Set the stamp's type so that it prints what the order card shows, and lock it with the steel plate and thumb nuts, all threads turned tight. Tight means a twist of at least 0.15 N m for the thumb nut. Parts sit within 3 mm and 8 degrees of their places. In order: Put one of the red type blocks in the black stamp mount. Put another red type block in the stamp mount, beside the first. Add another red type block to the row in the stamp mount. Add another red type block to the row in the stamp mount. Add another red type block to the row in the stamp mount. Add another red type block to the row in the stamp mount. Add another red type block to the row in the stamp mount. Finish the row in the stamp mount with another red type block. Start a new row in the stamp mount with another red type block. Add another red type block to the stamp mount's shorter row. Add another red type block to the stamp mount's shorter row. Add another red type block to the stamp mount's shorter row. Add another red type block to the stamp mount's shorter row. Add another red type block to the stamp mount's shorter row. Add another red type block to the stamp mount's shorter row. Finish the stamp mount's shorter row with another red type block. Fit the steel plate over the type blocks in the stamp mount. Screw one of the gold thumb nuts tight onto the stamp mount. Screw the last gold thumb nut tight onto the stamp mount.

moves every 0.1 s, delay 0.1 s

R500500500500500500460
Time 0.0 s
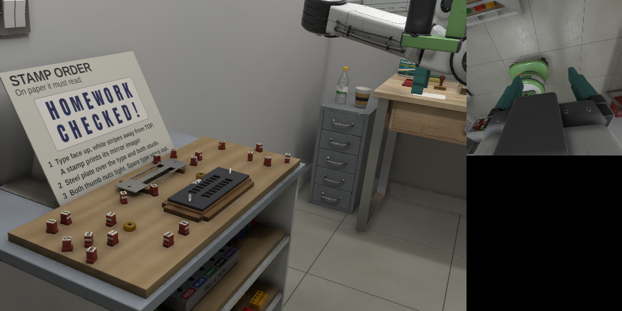C520 R631568581500600500546500589094e554519555

R493501500500497500460
R482503499500494500460
R465506496500488500500
R449508493500483500500
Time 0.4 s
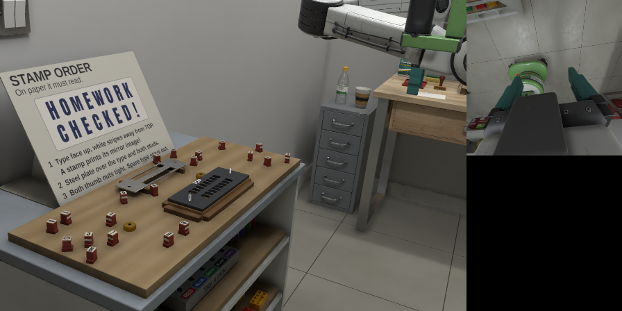C520 R626569581500600500540500592089e551520552

R439510487500480500460
R437510482500479500460
R438510476500479501460e483510426
R441510471500479501463e490508425
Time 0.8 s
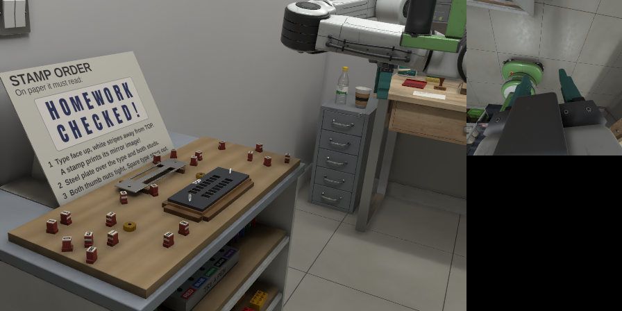C520 R600573575501600500512500599054e539526526

R444510469500479501500e496509427
R446510470500479500500e502509431
R445511473500479500500e507511440
R443510476500479500500e509526450
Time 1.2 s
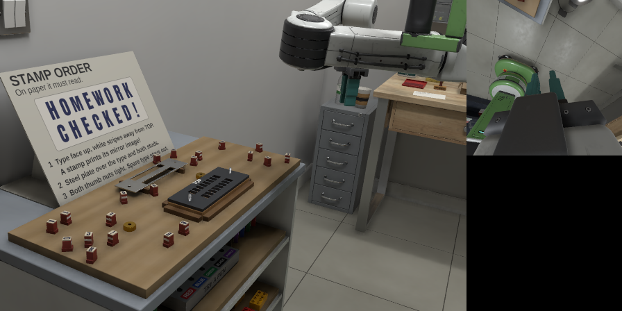C520 R576578563500600501480500598021e536530495

R441510478500479501500e511534462
R441510479499479501500e510525468
R441510479499479501500e510510473
R440511479500479500500e509505477
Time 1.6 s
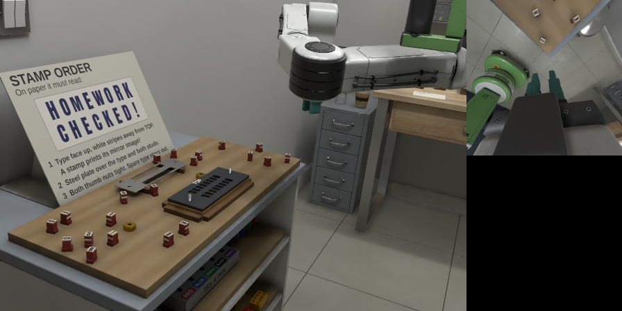C520 R551583554500600500451500587021e540540476

R440509479500479501500
R441511479500479501500
R441510480500479501500
R440510480500479501500
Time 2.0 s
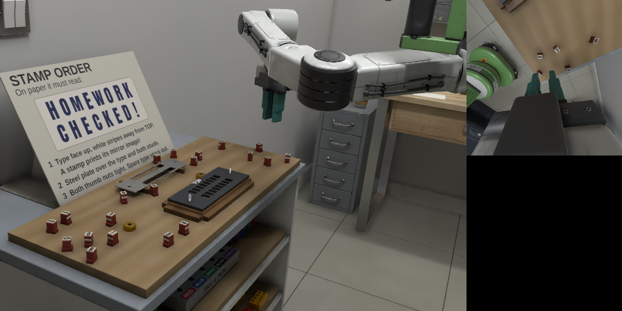C520 R522588545501600500424500565021e544543466

R440510480500479501500e499499503
R441510481500479501500e497497507
R440510481500479501500e495498512
R440511481500479501500e493499517
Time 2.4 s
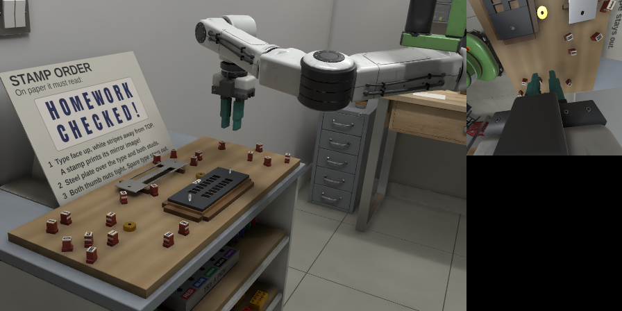C520 R496592536501600500407501538021e543543469

R449508484500482501500e492496519
R462506489500487501500
R478503494500492501500
R491501499
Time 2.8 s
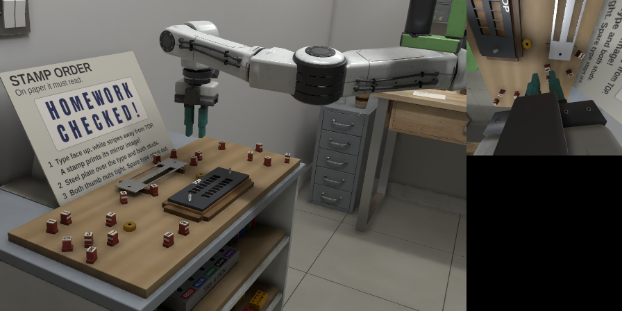C520 R479596530501600500402501518021e540542476

R498499502
hold
R500499502
hold
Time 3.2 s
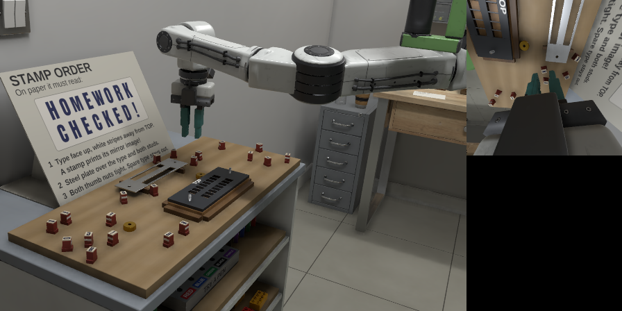C520 R478596531500600500402500518021e540542476

hold
R500499502
hold
R500499501
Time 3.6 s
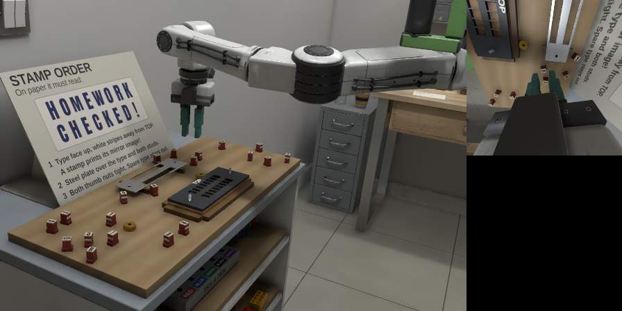C520 R478595531500600500402500518021e540542476

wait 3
R501499500
R503499501 B501501500
R504500501 B503503500
R504501501 B504503500
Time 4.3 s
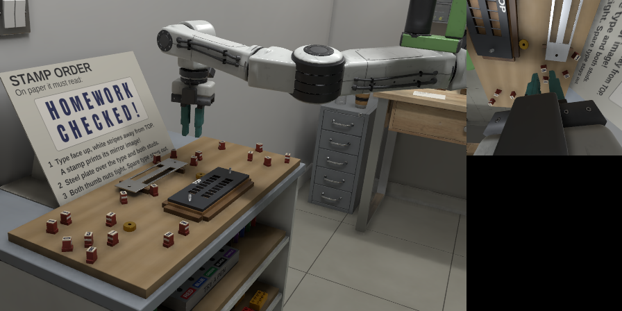C520 R479595531500600500402500518021e539542476

R506500502 B504504500
R508499503 B505505500
R508500501 B506505500
R509500503 B507506500
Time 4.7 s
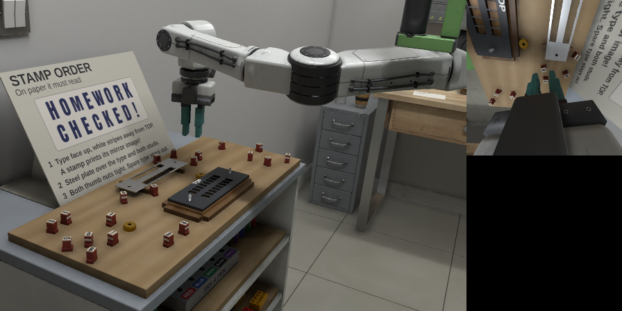C520 R478595531500600500402500518021e538543474

R511499503 B507507500
R511500503 B508508500
R513499504 B509508500
R513500504 B510509500
